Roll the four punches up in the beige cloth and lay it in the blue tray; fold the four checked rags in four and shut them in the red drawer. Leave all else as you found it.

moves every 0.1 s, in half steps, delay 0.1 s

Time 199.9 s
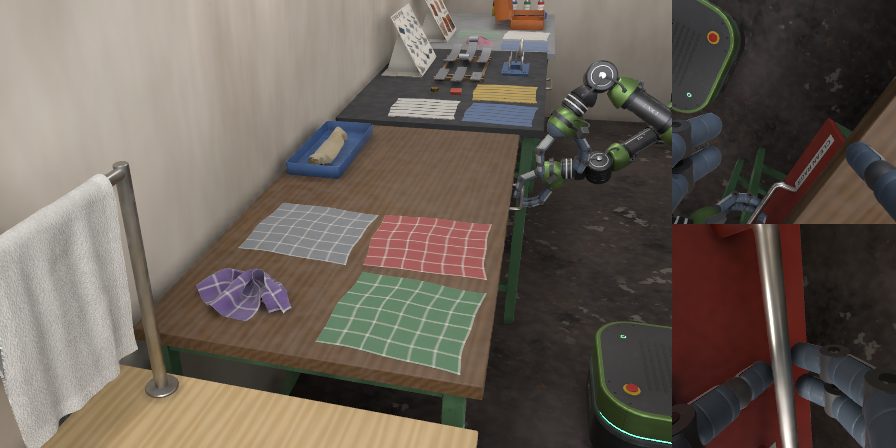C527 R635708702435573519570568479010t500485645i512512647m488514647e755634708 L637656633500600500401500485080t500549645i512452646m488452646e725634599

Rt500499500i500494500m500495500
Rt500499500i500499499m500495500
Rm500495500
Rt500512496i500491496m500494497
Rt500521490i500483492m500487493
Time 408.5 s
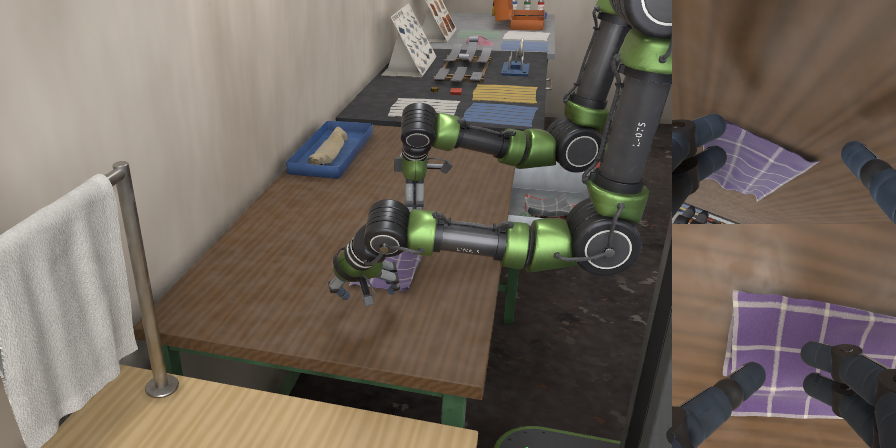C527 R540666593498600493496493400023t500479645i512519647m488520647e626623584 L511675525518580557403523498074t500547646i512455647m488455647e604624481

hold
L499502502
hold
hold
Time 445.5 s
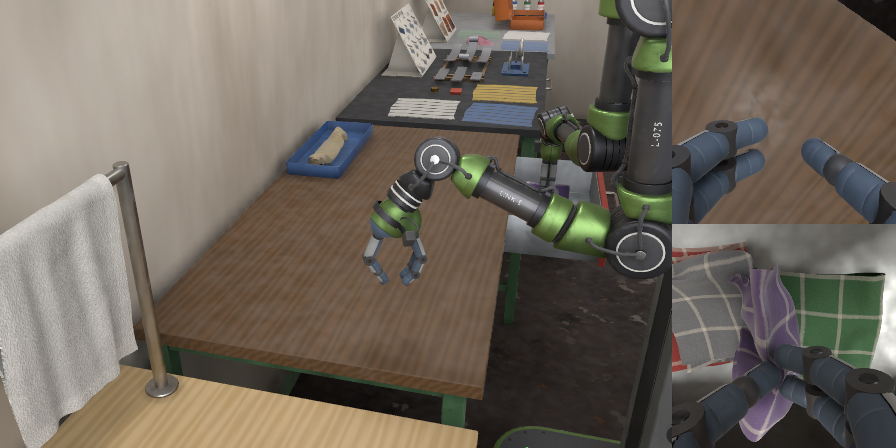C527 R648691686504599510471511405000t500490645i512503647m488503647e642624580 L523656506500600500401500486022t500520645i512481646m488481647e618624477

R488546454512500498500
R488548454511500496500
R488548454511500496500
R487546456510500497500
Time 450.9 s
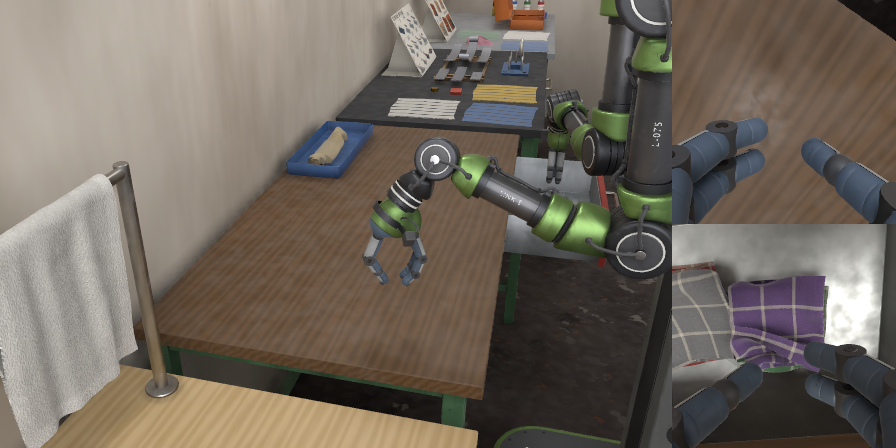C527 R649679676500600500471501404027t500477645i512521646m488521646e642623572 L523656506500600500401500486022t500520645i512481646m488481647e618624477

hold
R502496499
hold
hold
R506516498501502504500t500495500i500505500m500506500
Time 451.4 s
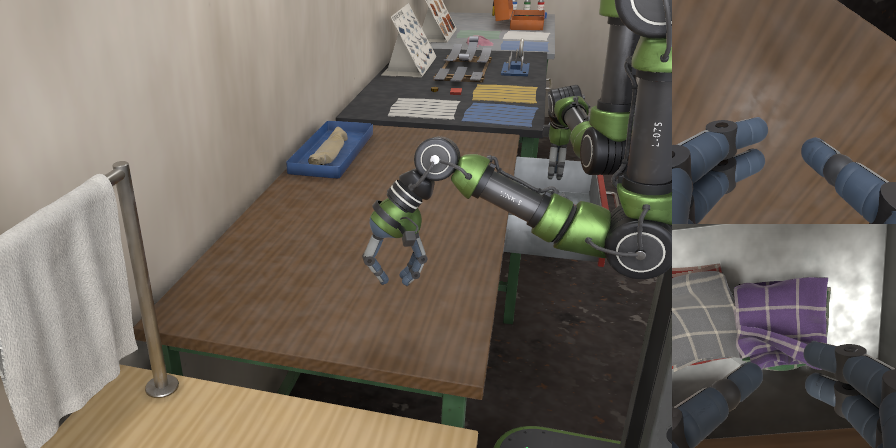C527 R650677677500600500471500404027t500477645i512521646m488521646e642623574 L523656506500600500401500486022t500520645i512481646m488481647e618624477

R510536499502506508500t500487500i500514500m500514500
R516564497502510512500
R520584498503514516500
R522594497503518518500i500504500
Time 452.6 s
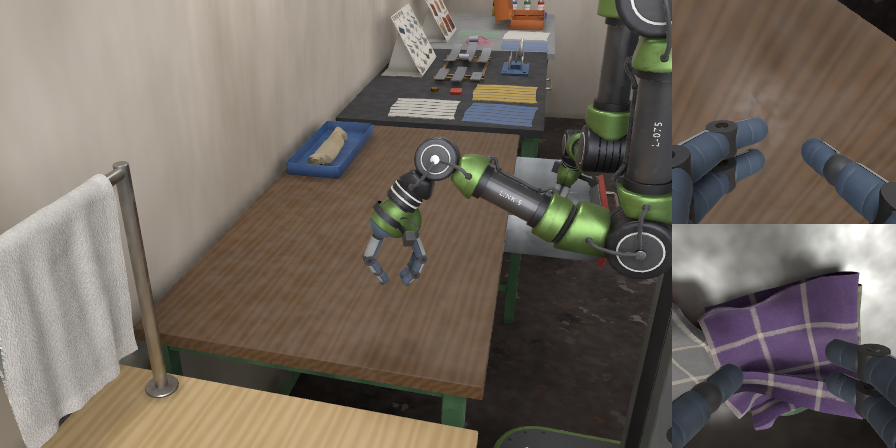C527 R653706678479598506454496411053t500465645i512535646m488535647e641624578 L523656506500600500401500486022t500520645i512481646m488481647e618624477

R487532504503506510500
R483520505502504508500
R478510505502502506500
R473504506
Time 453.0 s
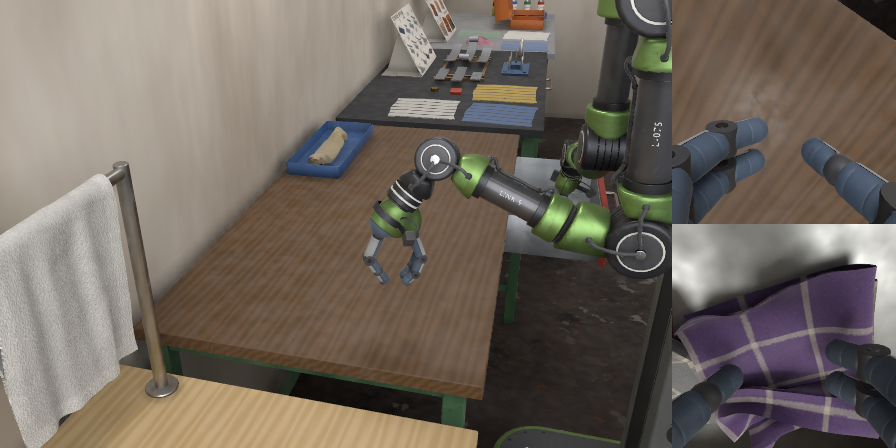C527 R651713678474596508451494413053t500465645i512535646m488535647e641624581 L523656506500600500401500486022t500520645i512481646m488481647e618624477

R469502507501500504500
R466502511501500504500
R464502511501500504500
R464500511501500504500
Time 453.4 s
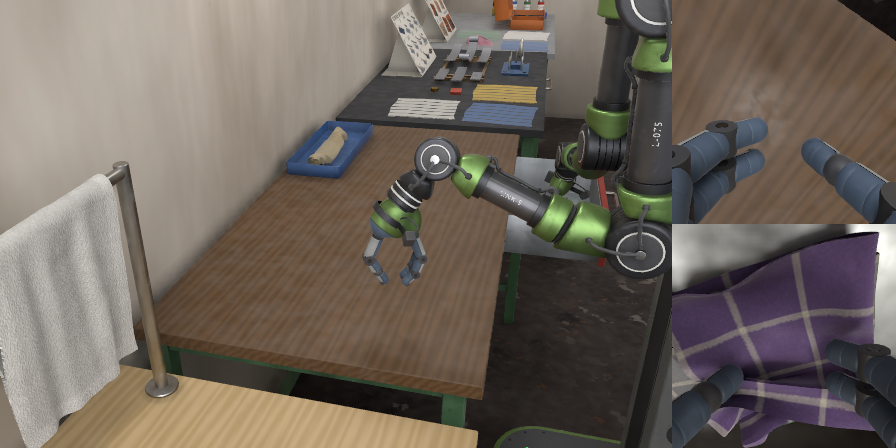C527 R647713679472596508451493413053t500465645i512535646m488535647e642624581 L523656506500600500401500486022t500520645i512481646m488481647e618624477

R464500511
R465500509501500504500
R465500509
R467498508503498503500
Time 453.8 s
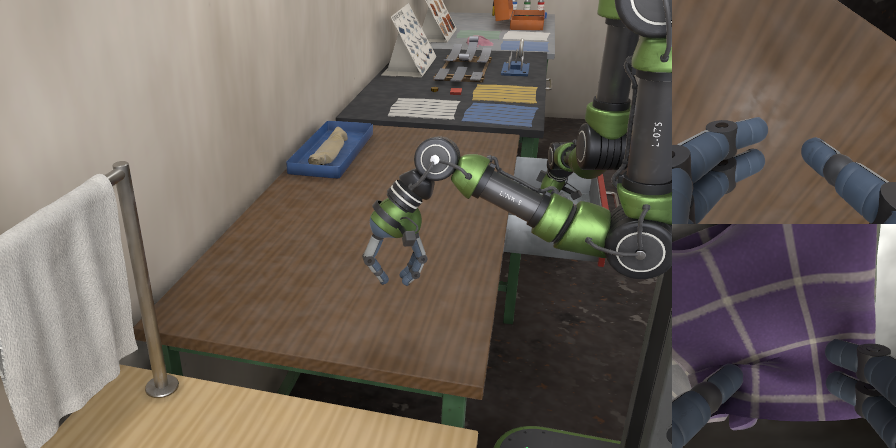C527 R641714682471595509451493413053t500465645i512535646m488535647e642624583 L523656506500600500401500486022t500520645i512481646m488481647e618624477

R467498510
R467498510
R467498510501498502500
R473498508
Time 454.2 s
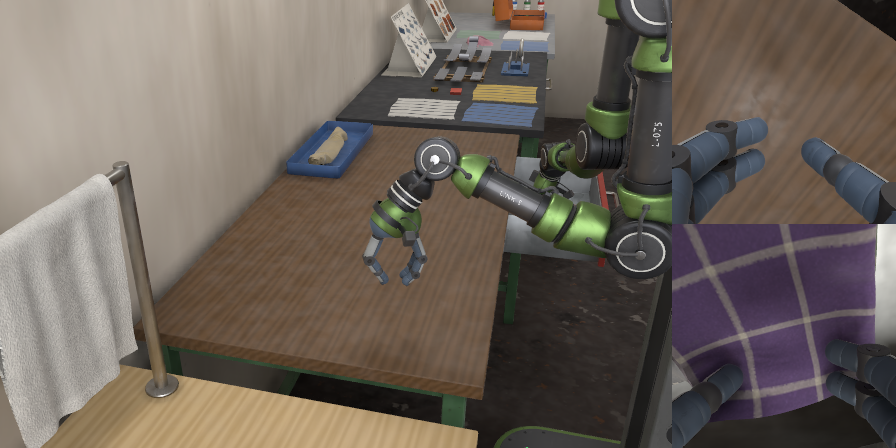C527 R636714683470595509452494413053t500465645i512535646m488535647e642624584 L523656506500600500401500486022t500520645i512481646m488481647e618624477

R477498507501498502500
hold
hold
R498500499
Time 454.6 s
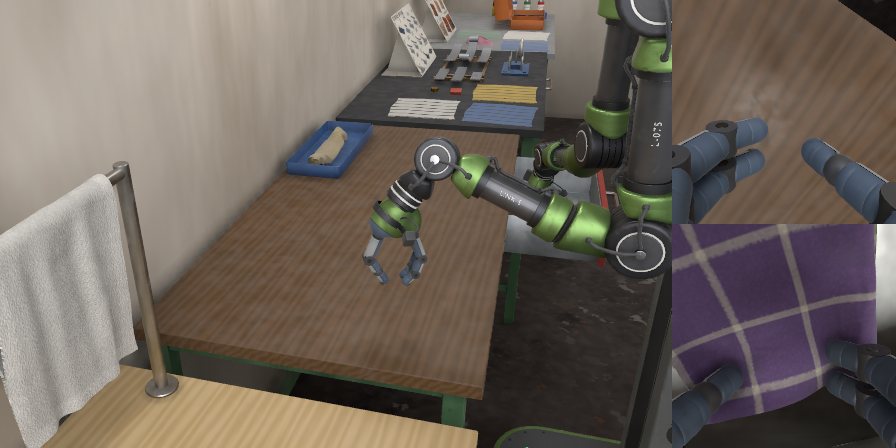C527 R632713684469595509453493412053t500465645i512535646m488535647e642624585 L523656506500600500401500486022t500520645i512481646m488481647e618624477

hold
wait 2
R502494499t500493500i500507500m500507500
R502488499t500484500i500515500m500515500
R506478498499500498500t500482500i500517500m500517500
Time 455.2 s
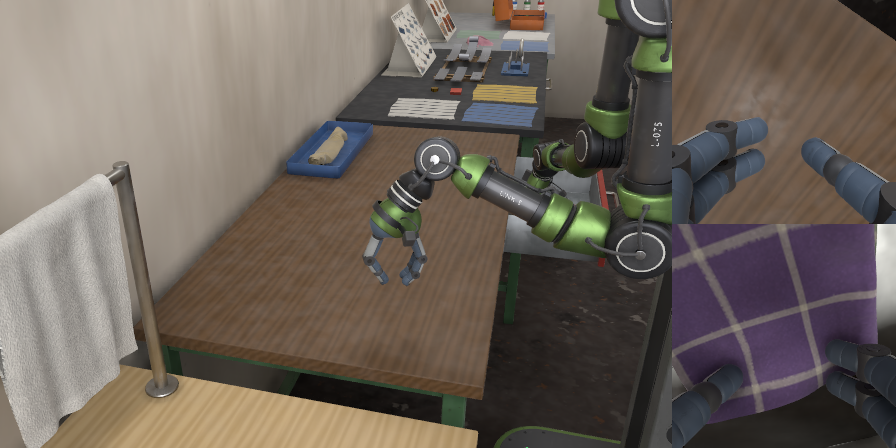C527 R632713684469595509453493412059t500462645i512537646m488537647e642624585 L523656506500600500401500486022t500520645i512481646m488481647e618624477

R507468496t500487500i500513500m500513500
R511460495499500496500
R515454495499500496500
R524448495498502492500
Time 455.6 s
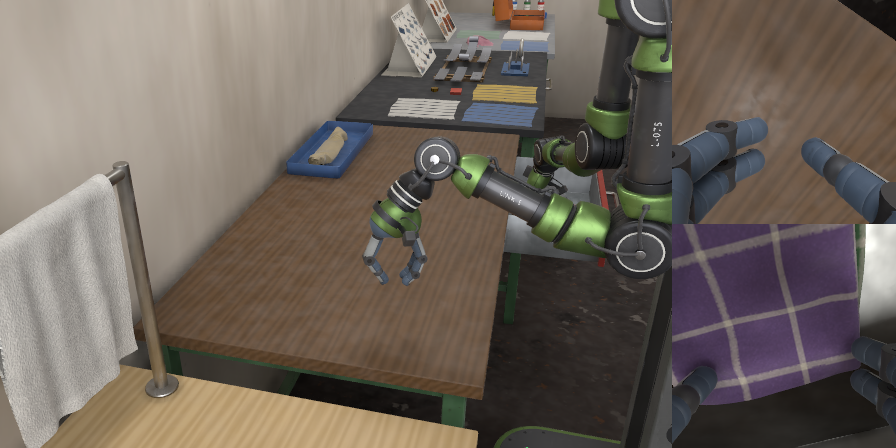C527 R632710684470595509453494412088t500447645i512552647m488552647e642624583 L523656506500600500401500486022t500520645i512481646m488481647e618624477

R530440497497502490500
R542432500496504489500
R549428502494504487500
R559424503493504485500
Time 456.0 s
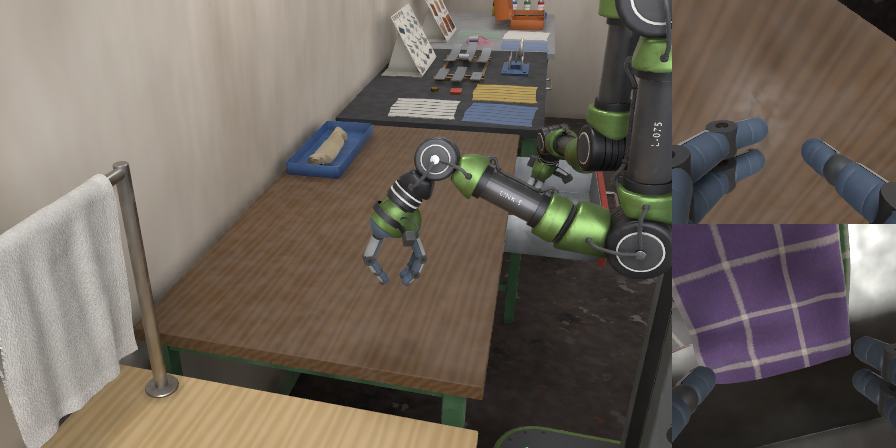C527 R636701684474596508452495413089t500446645i512553647m488553647e642624580 L523656506500600500401500486022t500520645i512481646m488481647e618624477

R564424503493504485500
R568424504495504485500
R568426504495504485500
R570428504493506485500
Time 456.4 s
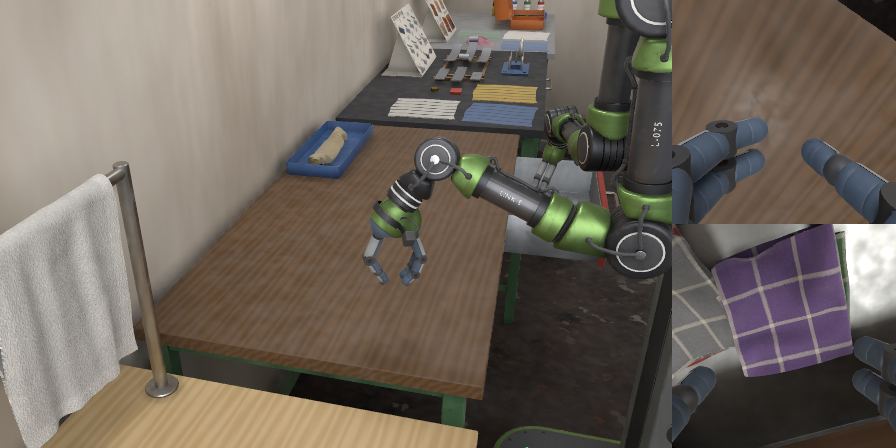C527 R646690684482598506449496414089t500446645i512553647m488553647e642624580 L523656506500600500401500486022t500520645i512481646m488481647e618624477

R575428504493506485500
R579430505493506485500
R583430506495506485500
R586432507495506485500
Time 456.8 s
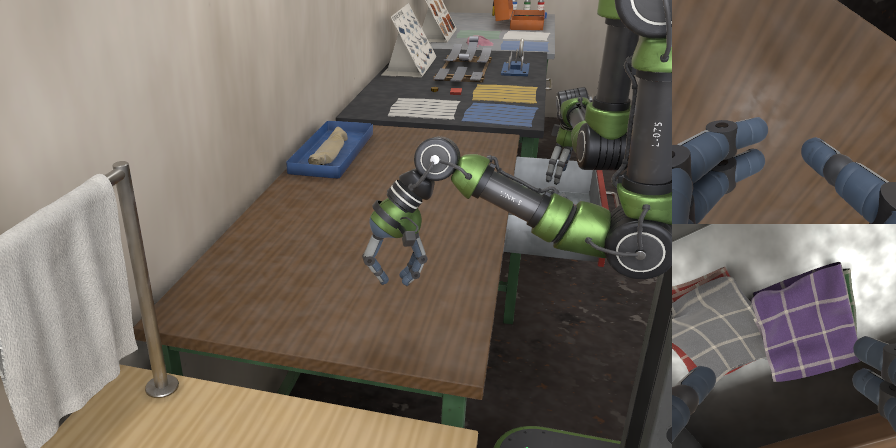C527 R657679685489599503447497415089t500446645i512553647m488553647e642624583 L523656506500600500401500486022t500520645i512481646m488481647e618624477

R588434507495506485500
R580442507496506487500
R566454505495504489500
R543470504
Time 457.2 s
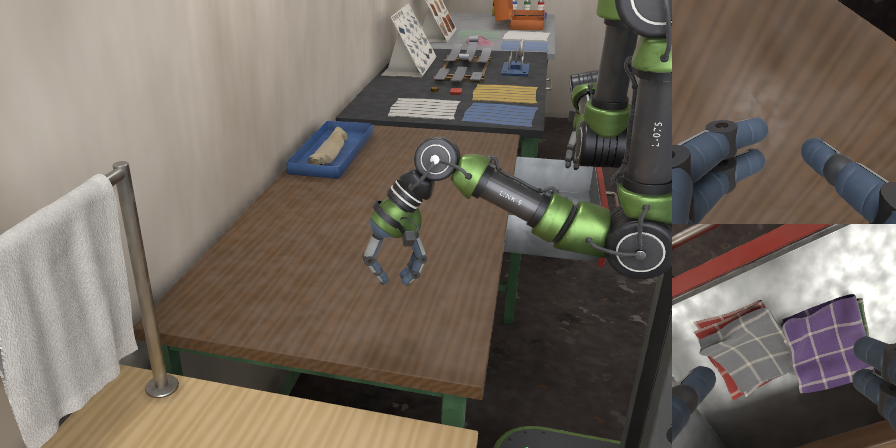C527 R670669686497600501444499417089t500446645i512553647m488553647e643624587 L523656506500600500401500486022t500520645i512481646m488481647e618624477

R523482501
hold
hold
hold
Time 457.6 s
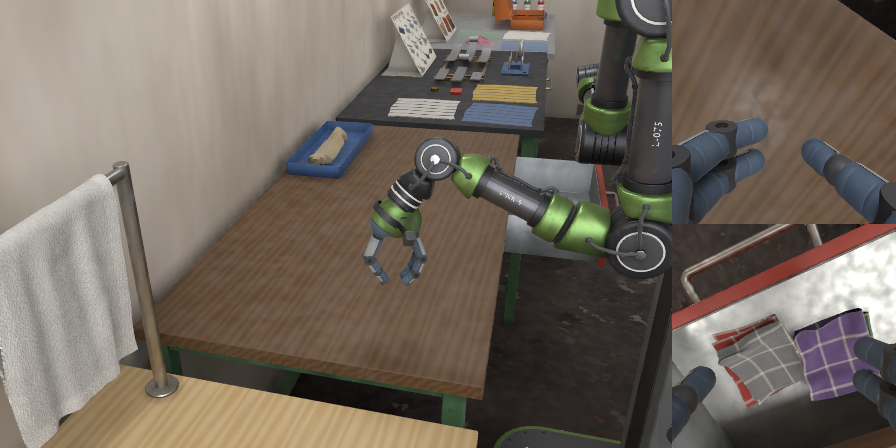C527 R675666687500600500443500418089t500446645i512553647m488553647e643624590 L523656506500600500401500486022t500520645i512481646m488481647e618624477

hold
E506500
E524501
E553502
E586503
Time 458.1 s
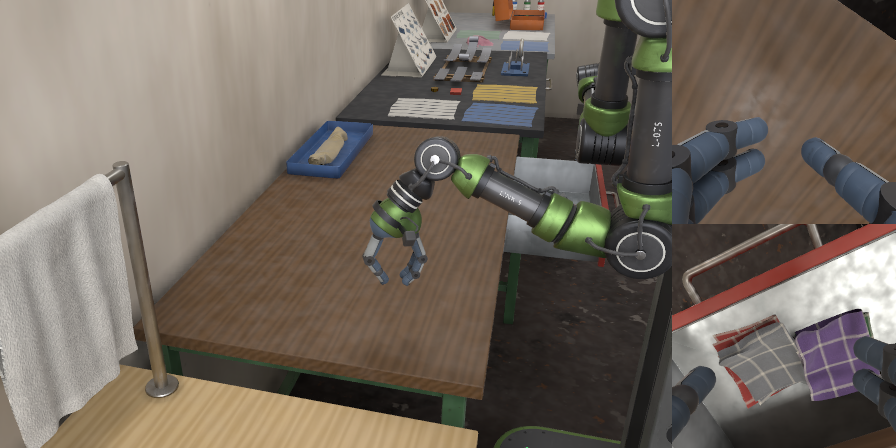C527 R675666687500600500443500418089t500446645i512553647m488553647e643624590 L523656506500600500401500486022t500520645i512481646m488481647e618624477

E617504
E641505
E658505
E665506
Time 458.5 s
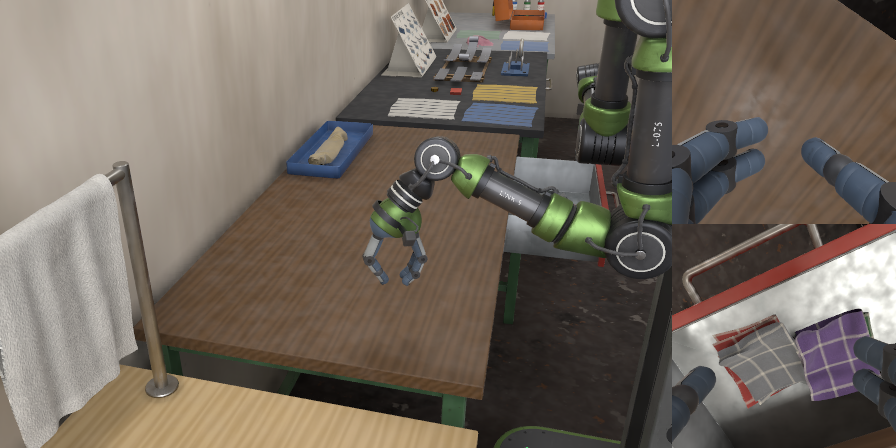C527 R675666687500600500443500418089t500446645i512553647m488553647e643624590 L523656506500600500401500486022t500520645i512481646m488481647e618624477

E663505
E652505
E632504
E604504
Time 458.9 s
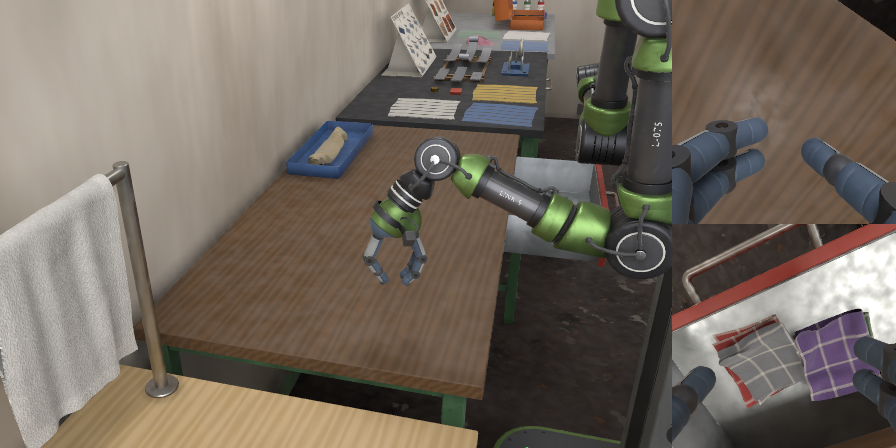C527 R675666687500600500443500418089t500446645i512553647m488553647e643624590 L523656506500600500401500486022t500520645i512481646m488481647e618624477

E570503
hold
hold
hold
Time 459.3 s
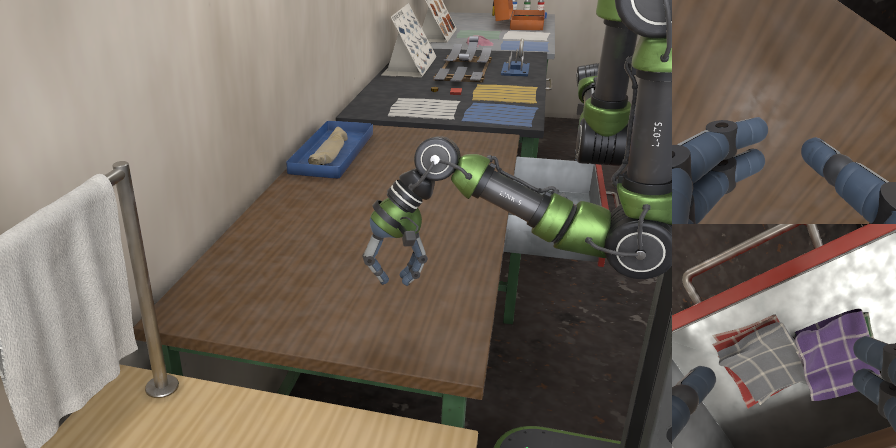C527 R675666687500600500443500418089t500446645i512553647m488553647e643624590 L523656506500600500401500486022t500520645i512481646m488481647e618624477

hold
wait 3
E494499
E478499
E452498
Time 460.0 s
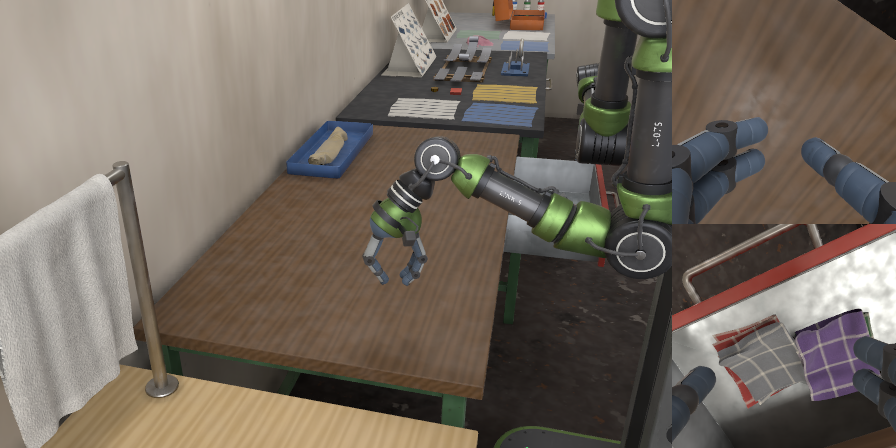C527 R675666687500600500443500418089t500446645i512553647m488553647e643624590 L523656506500600500401500486022t500520645i512481646m488481647e618624477

E422498
E392497
E366497
E346496
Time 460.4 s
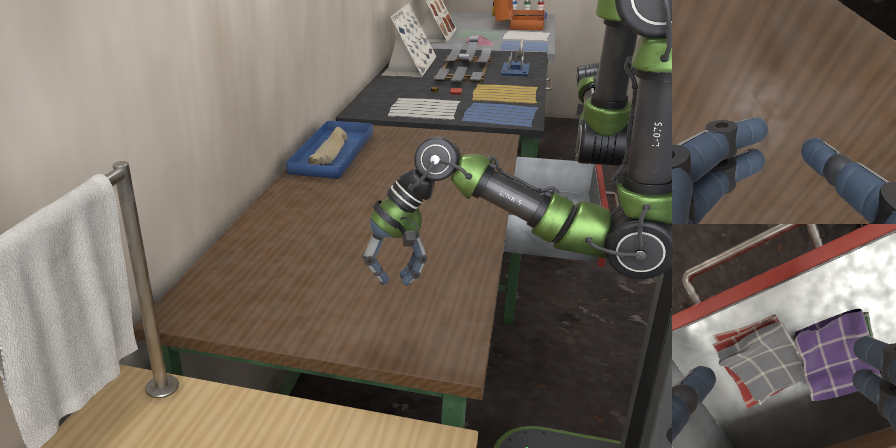C527 R675666687500600500443500418089t500446645i512553647m488553647e643624590 L523656506500600500401500486022t500520645i512481646m488481647e618624477

E332495
E325495
E325495
E333496
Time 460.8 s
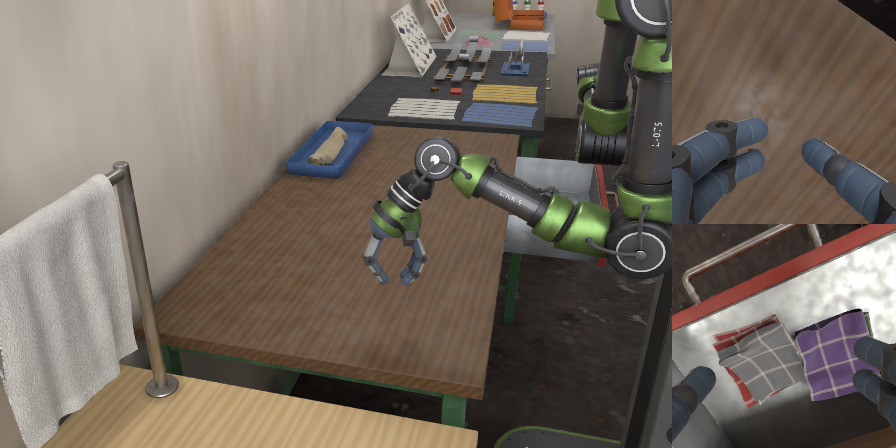C527 R675666687500600500443500418089t500446645i512553647m488553647e643624590 L523656506500600500401500486022t500520645i512481646m488481647e618624477

E347496
E369497
E395497
E426498
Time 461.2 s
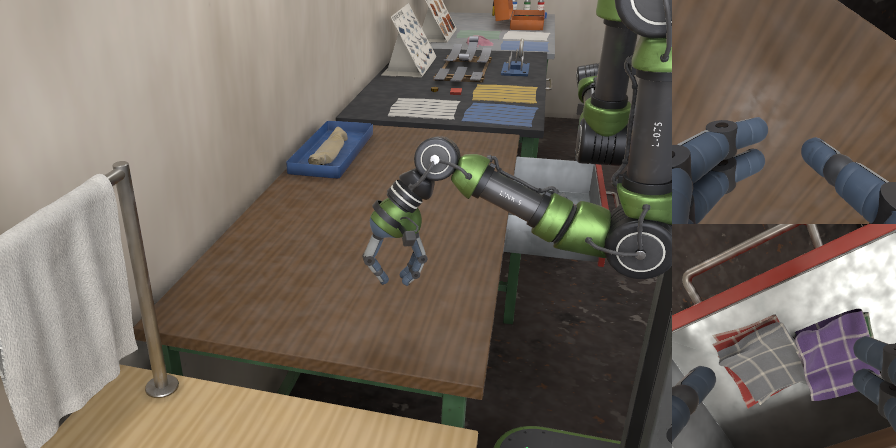C527 R675666687500600500443500418089t500446645i512553647m488553647e643624590 L523656506500600500401500486022t500520645i512481646m488481647e618624477

hold
hold
hold
hold
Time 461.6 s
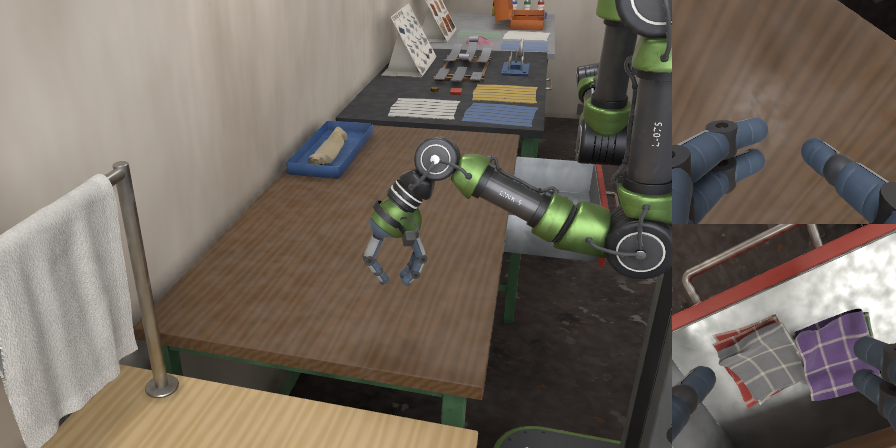C527 R675666687500600500443500418089t500446645i512553647m488553647e643624590 L523656506500600500401500486022t500520645i512481646m488481647e618624477

hold
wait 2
B499499500
B494496500
B485491500
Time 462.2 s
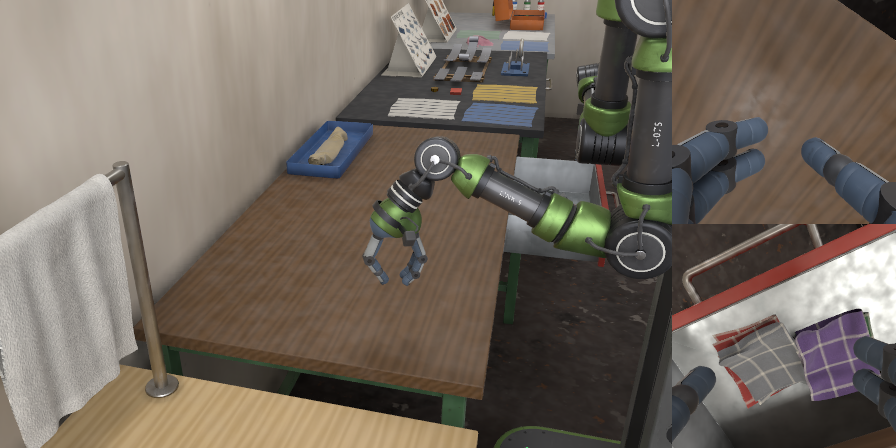C527 R675666687500600500443500418089t500446645i512553647m488553647e644624590 L523656506500600500401500486022t500520645i512481646m488481647e618624477

B474485500
B464479500
B456474500
B449470501
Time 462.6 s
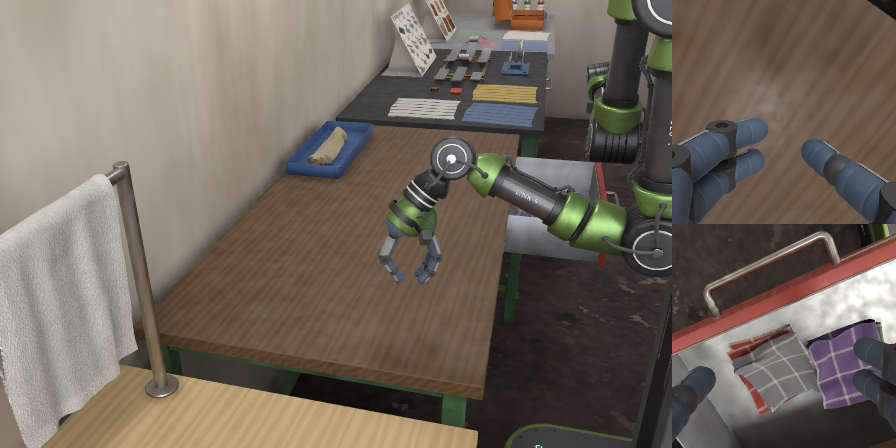C527 R685665689501600500443500418089t500446645i512553647m488553647e654624593 L533656508500600501401500486022t500520645i512481646m488481647e629624479

B444467501
B441465501
B440465500
B440465501
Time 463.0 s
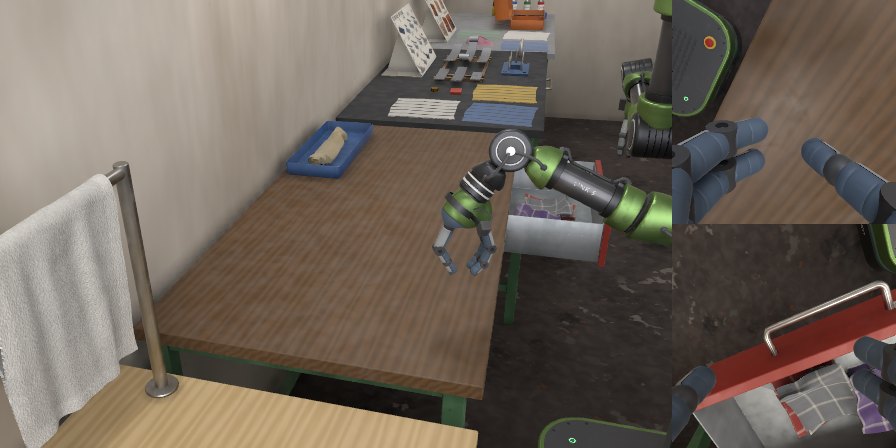C527 R710666695500600500443500418089t500446645i512553647m488553647e679624599 L559656514500600500401500486022t500520645i512481646m488481647e653624485

B441466501
B445468501
B451471500
B459475500
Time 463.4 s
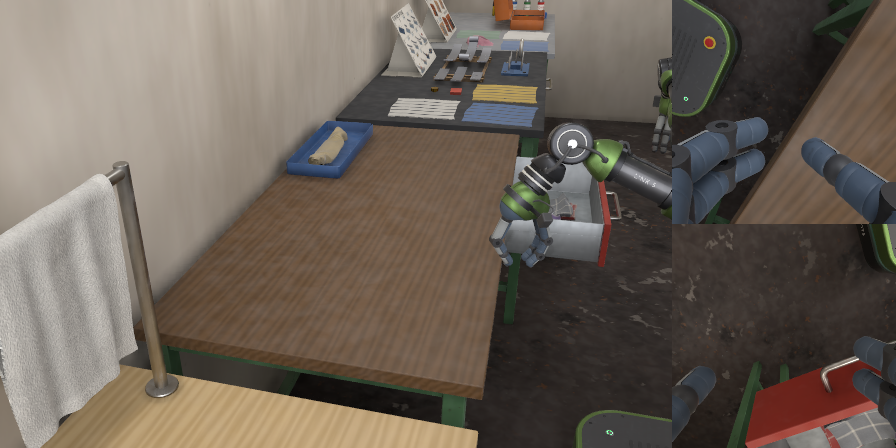C527 R740666703500600500443500417089t500446645i512553647m488553647e711624607 L589655521500600500401500486022t500520645i512481646m488481647e686624493

B467481500
B476487500
B486492500
hold
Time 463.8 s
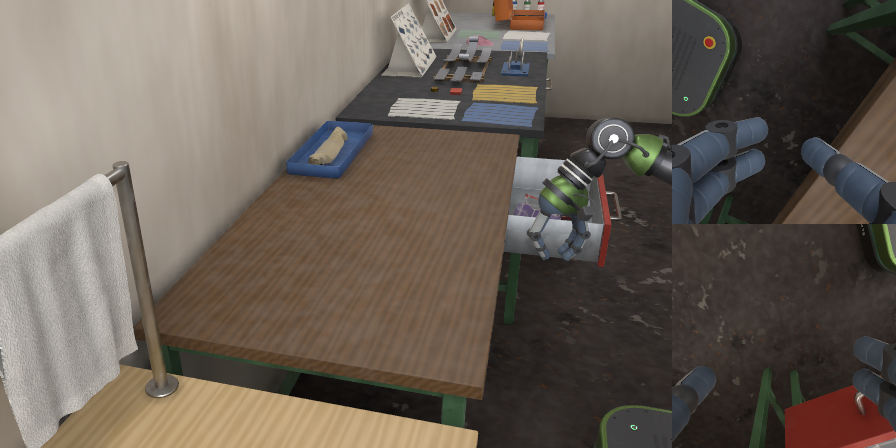C527 R754666706500600500443499418089t500446645i512553647m488553647e722624609 L603655524499600500401499486022t500520645i512481646m488481647e697624495

hold
hold
hold
hold
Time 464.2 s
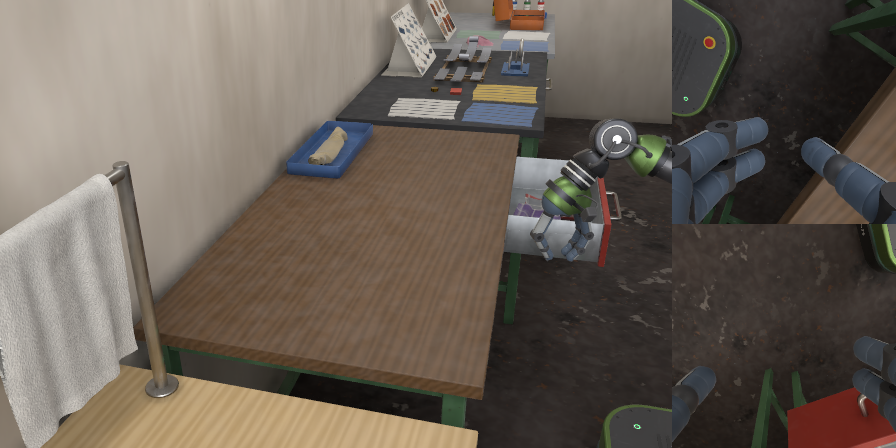C527 R754666706500600500443500418089t500446645i512553647m488553647e723624609 L603656524500600500401500486022t500520645i512481646m488481647e698624496

hold
hold
hold
hold
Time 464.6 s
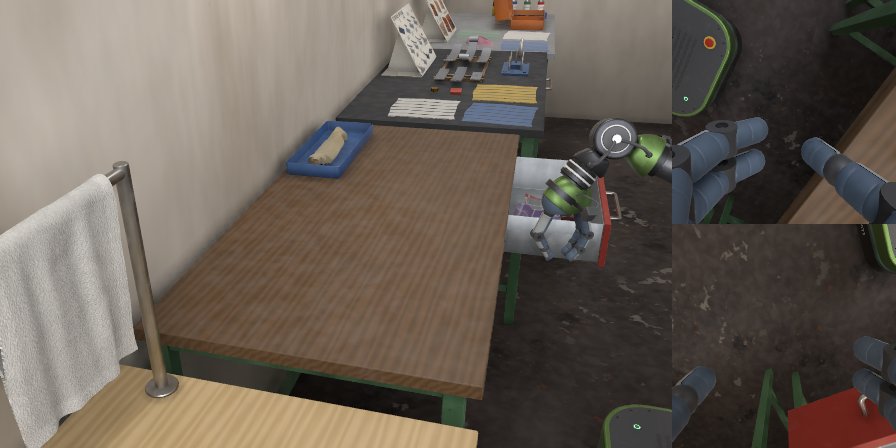C527 R755666706500600500443500418089t500446645i512553647m488553647e723624609 L604655524500600500401500486022t500520645i512481646m488481647e698624496

R487510490501500502500t500504500i500497500m500497500
R473524480502502506500t500506500i500495500m500495500
R452544466503504510500
R435560456505504516500t500506500i500495500m500495500
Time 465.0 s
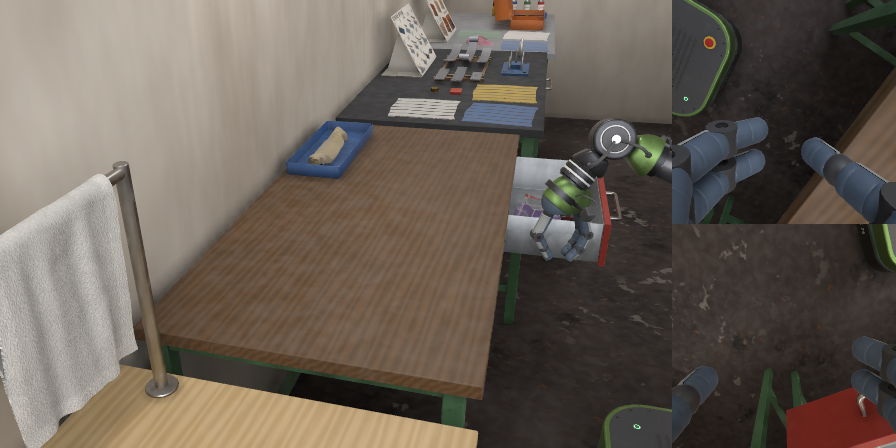C527 R753667705499600500443500418085t500449645i512551647m488551647e723624608 L604656524500600500401500486022t500520645i512481646m488481647e698624496

R424570449506504518500t500506500i500495500m500495500
R421576444507504520500t500506500i500495500m500495500
R424578442506506518500t500506500i500495500m500495500
R427578442504506519500t500505500i500495500m500495500
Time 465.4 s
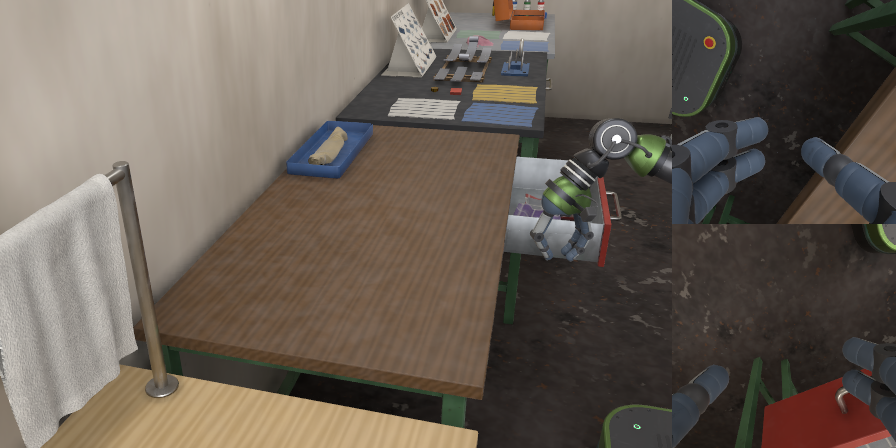C527 R743677699491600503442497419072t500456645i512545647m488545647e721624599 L604656524500600500401500486022t500520645i512481646m488481647e698624496

R430580440504504519500t500505500i500495500m500495500
R432582436504504519500t500505500i500495500m500495500
R433582430504504519500t500505500i500495500m500495500
R436582431506504518500t500505500i500495500m500495500
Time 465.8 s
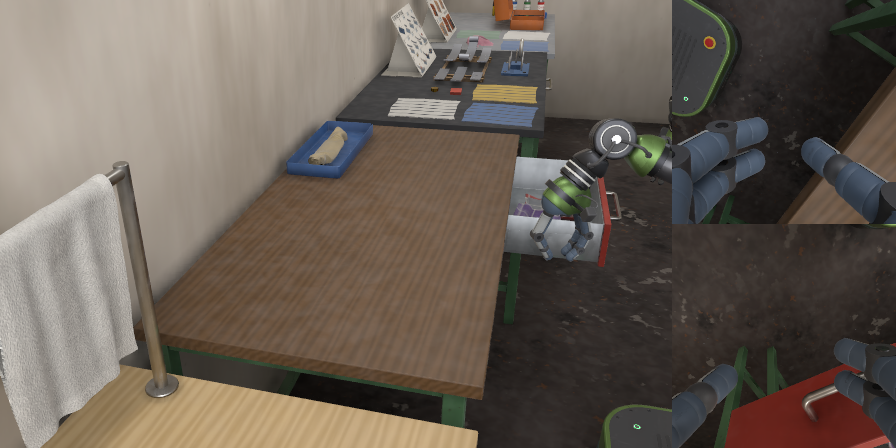C527 R731689690482598505440493420061t500462645i512540647m488540647e720623588 L604656524500600500401500486022t500520645i512481646m488481647e698624496

R438578437506504518500t500505500i500495500m500495500
R445574446506504518500t500505500i500495500m500495500
R451564464505502516500t500505500i500495500m500495500
R457554482504502515500t500505500i500495500m500495500
